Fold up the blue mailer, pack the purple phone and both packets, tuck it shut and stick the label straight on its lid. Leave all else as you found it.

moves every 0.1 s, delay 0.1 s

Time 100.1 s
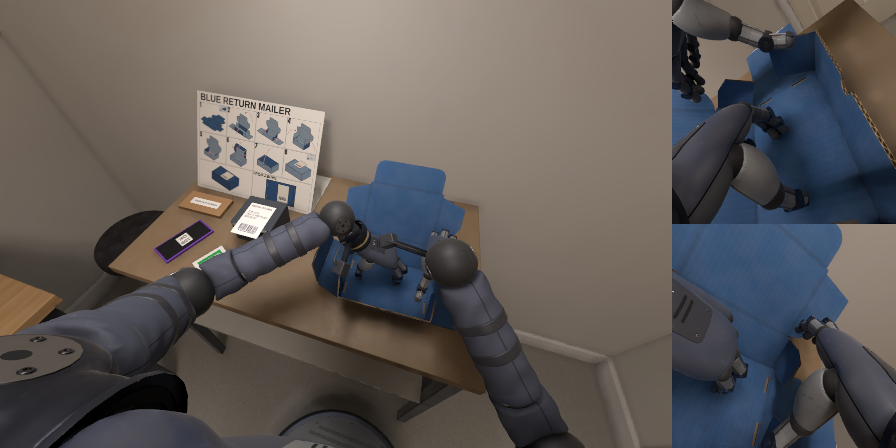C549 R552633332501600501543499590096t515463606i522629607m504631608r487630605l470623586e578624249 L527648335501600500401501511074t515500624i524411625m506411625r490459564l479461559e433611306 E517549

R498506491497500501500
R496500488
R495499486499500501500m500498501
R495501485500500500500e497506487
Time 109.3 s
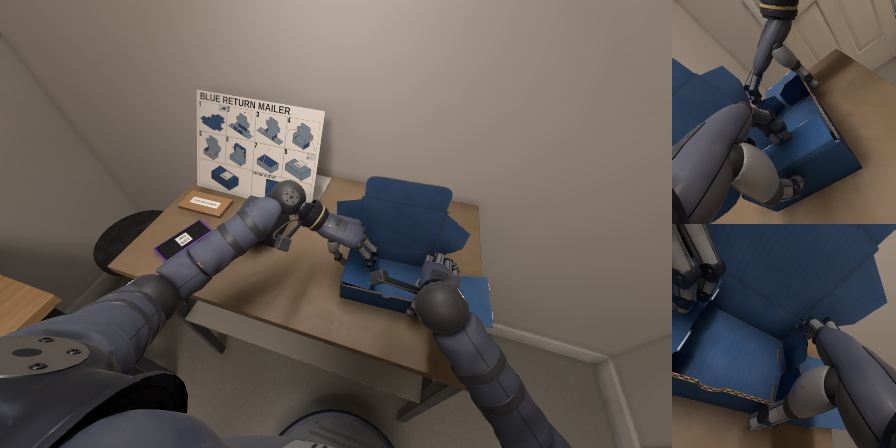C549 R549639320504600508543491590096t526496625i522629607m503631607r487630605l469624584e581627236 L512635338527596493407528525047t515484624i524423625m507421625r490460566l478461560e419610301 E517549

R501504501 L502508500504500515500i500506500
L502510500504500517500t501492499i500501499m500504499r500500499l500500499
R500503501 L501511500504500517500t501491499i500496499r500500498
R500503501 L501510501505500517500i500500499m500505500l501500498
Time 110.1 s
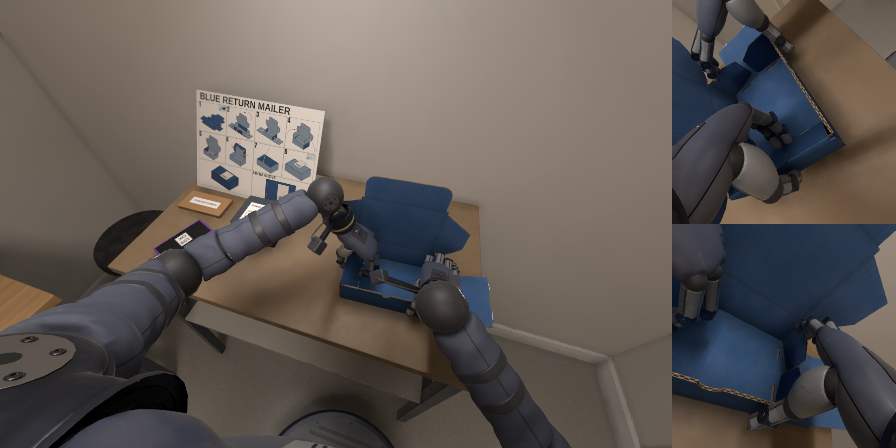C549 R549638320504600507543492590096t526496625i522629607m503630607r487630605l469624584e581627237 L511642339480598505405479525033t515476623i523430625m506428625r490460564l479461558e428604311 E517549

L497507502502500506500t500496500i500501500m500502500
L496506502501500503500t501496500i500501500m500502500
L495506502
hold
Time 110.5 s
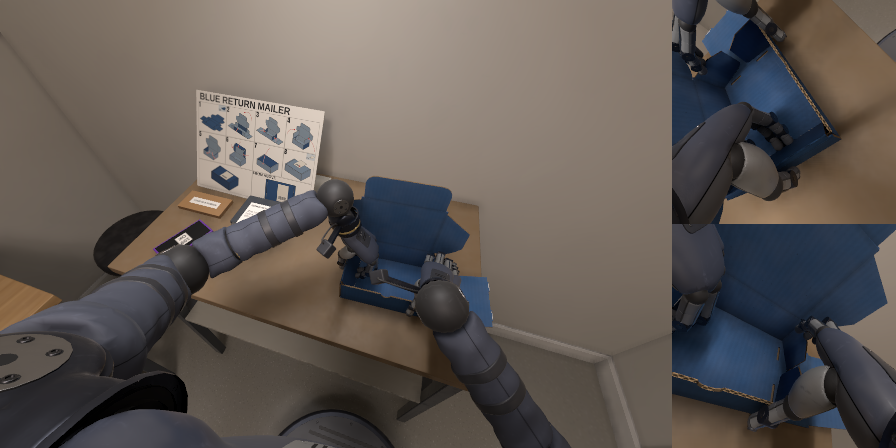C549 R548638320504600507543492590096t526496625i522629607m503630607r487630605l469624584e581627237 L510644339472596508408471525027t515472623i523431625m506429625r490460563l479461557e431603313 E517549

hold
hold
L496499502498500493500
L495494502496500485500
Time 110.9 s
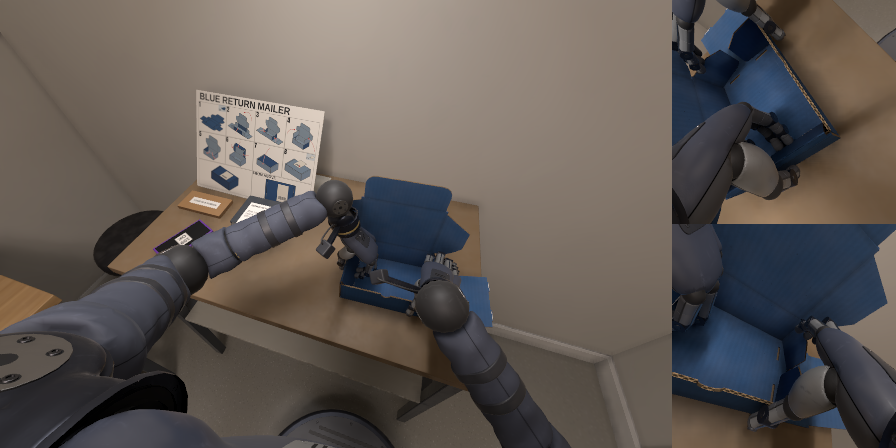C549 R548638320504600507543492590096t526496625i522629607m503630607r487630605l469624584e581627237 L509644339473596507407472525026t516472623i524431625m506430625r490460563l479461557e430603313 E517549

L495492502495500482500t500498500i500504500m500503500
L495491502495500482500
Rt501501500 L496492501495500482500t500498500
L496495501495500482500t500497499i500504499m500503499
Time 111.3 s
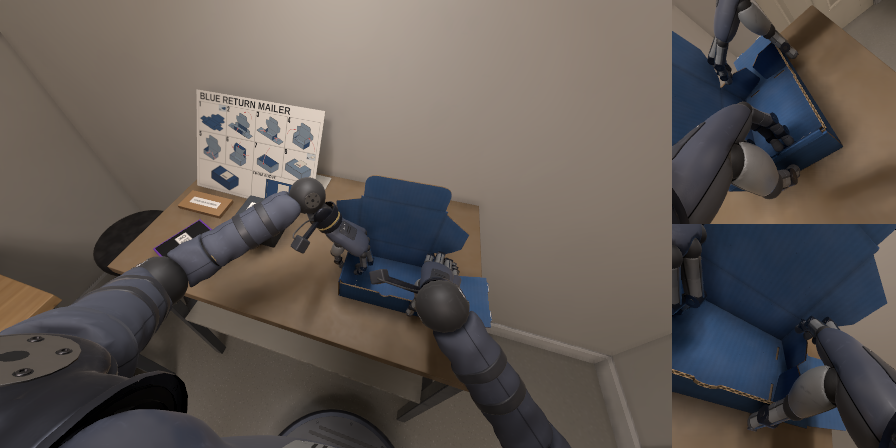C549 R549638320504600507543492590096t526496625i522629607m503631607r487630605l469624584e581627236 L508640339499600500403499526024t516471624i524432625m506431625r490460563l479461557e422605307 E517549

Rt501500500 L496498502495500484500t500496499i499505499m500503499
Rt502500500 L496499502496500485500t500494499m500504499r500500499
Rt504500500 L497501502496500485500i499505499
Rt503500500 L497502502497500487500t501492498i500505499m500503499r500499499
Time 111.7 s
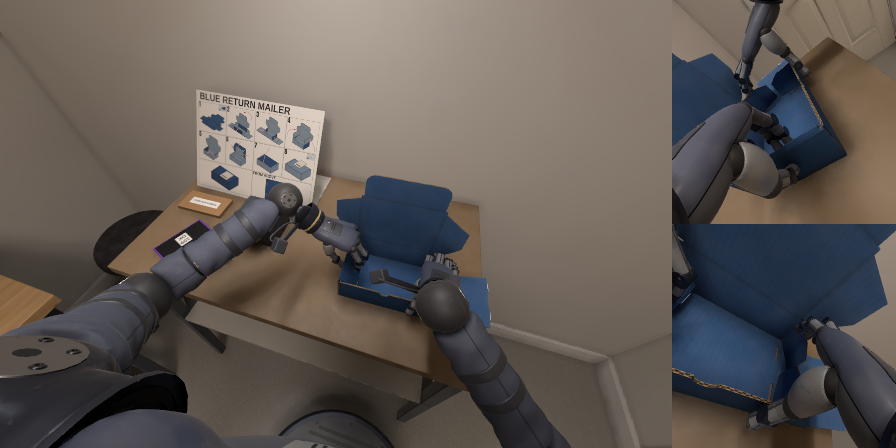C549 R549638320504600507543492590096t528496625i522629607m503630607r487630605l469624584e581627236 L508639339524597494406525525021t515469623i523434625m506434624r490460563l479461557e416608301 E517549

Rt500501500 L499501501498500493500t501491498i500506499m500504499l500499499
Rt498500500 L500501500499500498500t501490497m500505499r500499499
Rt498500500 Lt501490497i499507499m500505499
Rt497500500 Lt501489497i499507499m500505499r500500499l500500499
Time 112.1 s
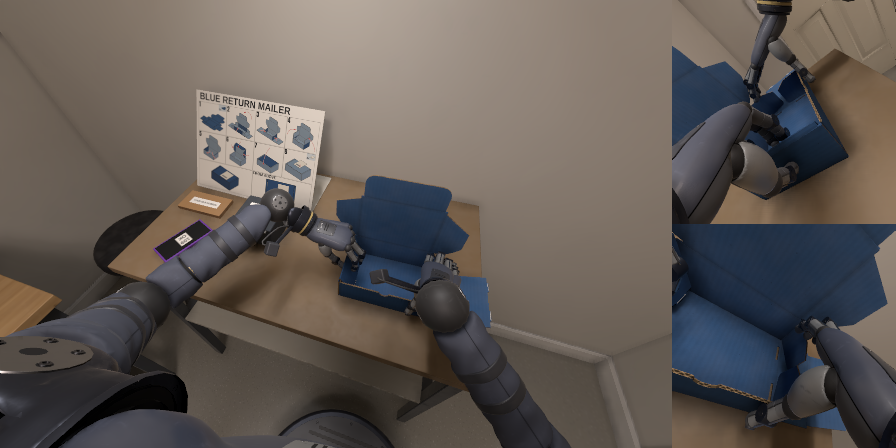C549 R549638320504600507543492590096t529496625i522629607m503630607r487630605l469624584e581627236 L507640339533594491409534524016t516467623i524437625m506436624r490459562l479460556e415610298 E517549

L501500501t501488496i499507498m500505498r500500499
Rt499501500 L500502503t501486496i499508498m500506498
L499506505500502500500t501485495i499509497m500507498
Rt501500500 L499510504500502501500t502484495r500500499
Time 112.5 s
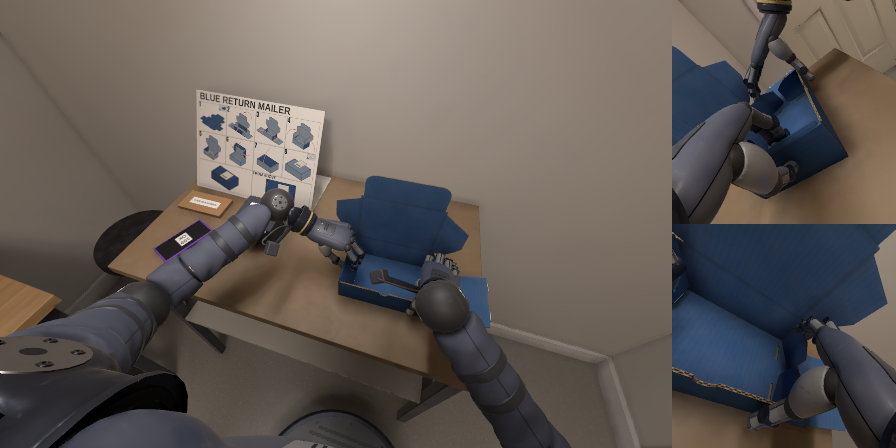C549 R549638320504600507543492590096t527497625i522629607m504631607r487630605l469624584e581627237 L507640340533594491409534525013t516465623i524438625m506437624r490459561l478460555e416610298 E517549

L499513503501501503500t501485495i498511497m499509497l501500499
L500516502502500507500t501485495i498512496
L500518502502500510500t501485494m499510496r499499499
L501519502502500512500
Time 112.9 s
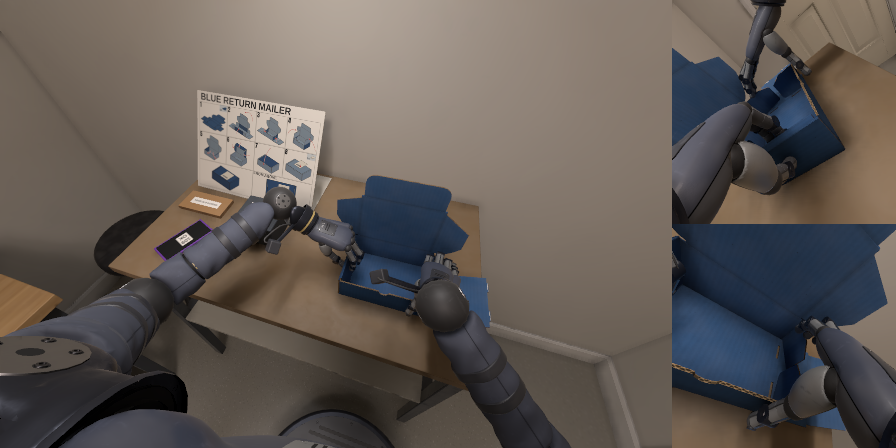C549 R549639320504600507543492590096t527497625i522629607m504631607r487630605l469624584e581628237 L507641342528596493408529527008t517461621i524438625m506438624r490459560l479460554e417610300 E517549

L501520501502499513500t501485494i498511496m500509496r500500499l500499499
L501520501501499510500i498510497
Lt501485494m499508496r500500499
Lt501484493i498511496m499509496l500500499
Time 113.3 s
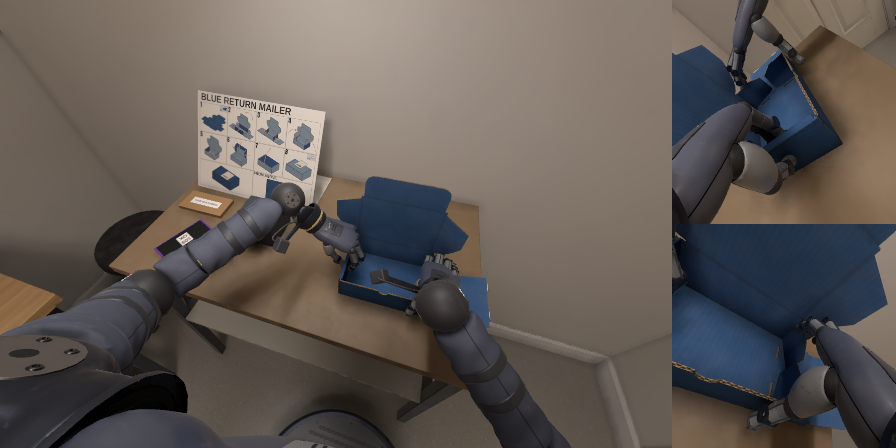C548 R549639321504600507543492590096t527497625i522629607m504630608r487630605l469624584e581628238 L507642342516599499405516528004t517459620i523441624m507440623r490458558l479459553e418608304 E517549

Lt501483493
Lr500500499
L500520501498500504500t500490497i499506498m500505498
L501520501499499507500t500499500i500501500m500501500r500500501
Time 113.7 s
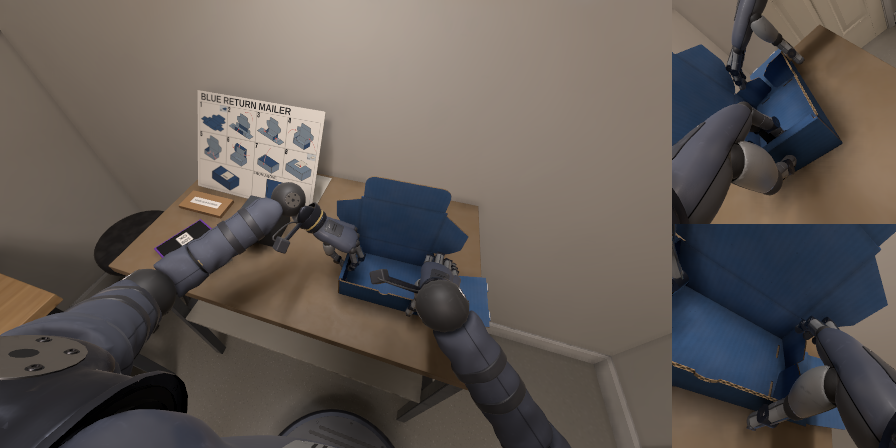C548 R549638321504600507543492590096t527497625i522629607m504630608r487630605l469624584e581628238 L507642342515599499405515528003t517459620i523441624m506440623r490457557l478459552e418608304 E517549

L501520501499499507500t500501500i500499500m500499500r500500501
Lt500501499i500497500m500497500l500500501
Lt500502499i500496500m500496500
Lm500497500
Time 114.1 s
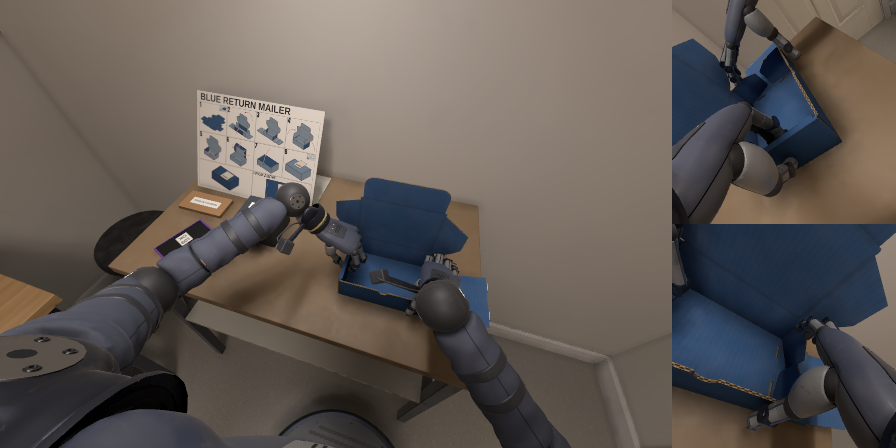C548 R549638320504600507543492590096t527497625i522629607m504630608r487630605l469624584e581628238 L507643342511599501405510528009t517463621i523439624m507439623r490456556l478459552e418607305 E517549

Lm500499500
Lr500501503
Lt500499500
L498511501496500502500t499510502i500491500m500492501r500500505l501500502
L498500501495500500500t498525504i500482501m500482502r500502507
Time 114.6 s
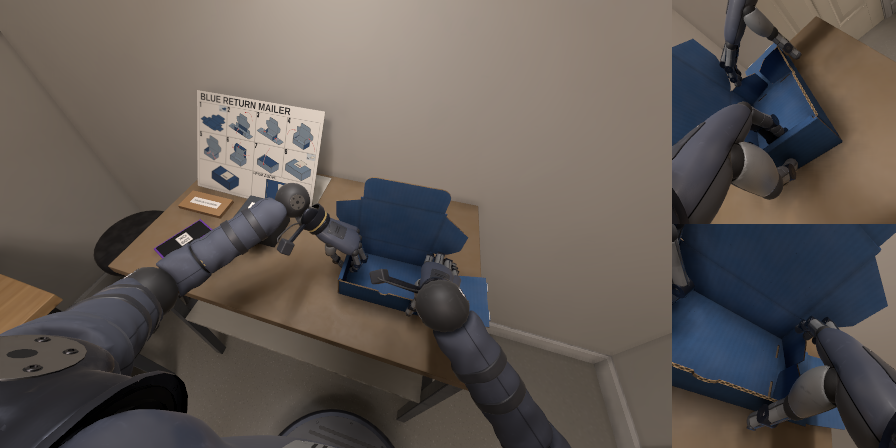C548 R549638320503600507543492590096t527497625i522629607m504629608r487630605l469624584e581628238 L507643342511599501405511528013t517464621i523436625m507436623r490457556l478459553e418607304 E517549

L499486501495500498500t498524503i500483501m500483502r500503511l501502503
L502469500r500501508l501502503
L507463499499498501500t500505500m500496500r500500503l500501504
L517470498500494505500r500500501
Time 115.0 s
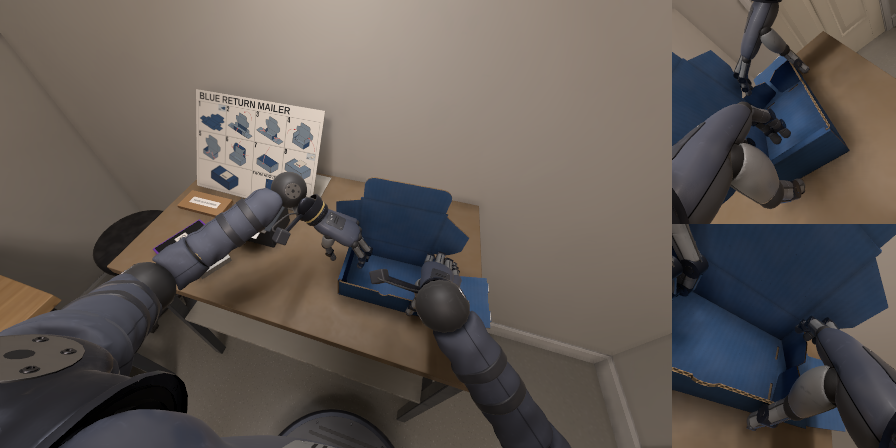C549 R549638320504600507543492590096t527497625i522629607m503629608r487630605l469624584e581627236 L507633341513599497405514527055t515489624i523418626m507418625r490459566l479461557e418606305 E517549

L526480497500491508500i500499500r500501499l500500502
L529489497501489509500
L524496498502491507500
L512499499501495504500
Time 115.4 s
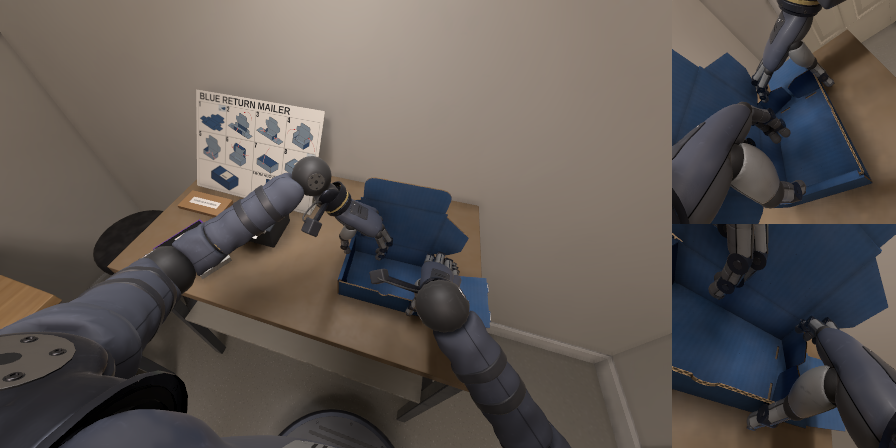C549 R549638320504600507543492590096t527497625i522629607m503629608r487630605l469624584e581627237 L517626340502600500401502514057t515489624i524417626m507417625r490460566l478461559e425603311 E517549

hold
hold
hold
hold
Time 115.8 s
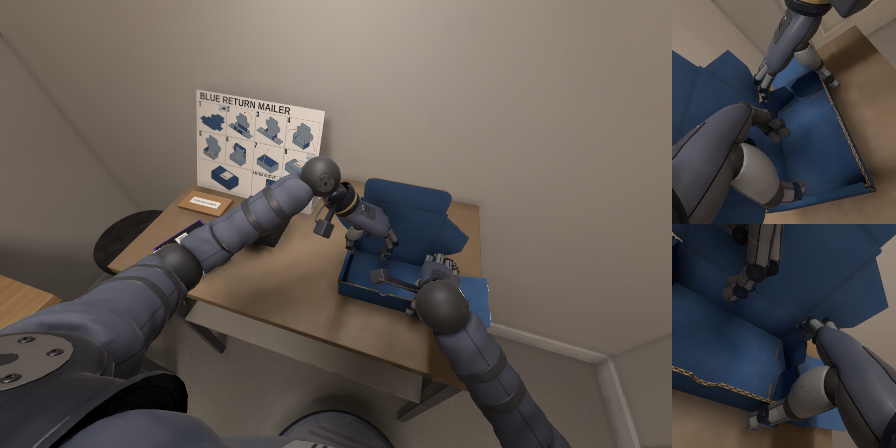C549 R549638320504600507543492590096t527497625i522629607m503629608r487630605l469624584e581627237 L519626339500600500401500511057t515489624i524417626m507417625r490460566l478461559e429602313 E517549

L507521499
L512541497
L510544497
L504537499
